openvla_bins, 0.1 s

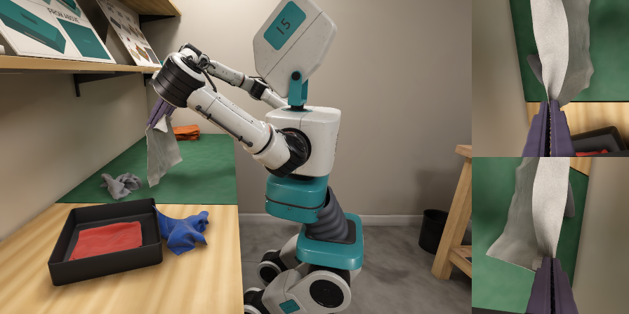R -291 -191 1124, -56 82 13, -82 -53 -19, 2. L -287 -116 885, -57 74 36, 82 54 19, 3. Base. Camera 443, 2 -95 -31

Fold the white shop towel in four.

128 128 128 128 128 128 0 128 128 128 128 128 128 12 128 128 128
